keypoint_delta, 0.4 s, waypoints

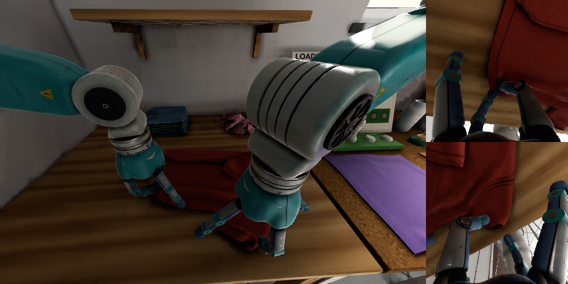R 73 263 113, 0 100 -1, 22 -1 -98, 39, tips 0 -26 124, 96 0 109, 0 27 123, -96 0 108. L -137 281 197, 0 100 0, 49 0 87, 0, tips 0 8 121, 75 0 122, 0 -6 120, -83 0 119. Base. Head -11 37. Camera 1077, 0 61 80, 100 0 0

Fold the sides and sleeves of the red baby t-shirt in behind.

R498507498499500505499500495t500497500i500500500m500502500r500500500 L500500500499500500499500500t500495498i500500500m500508496r498500499
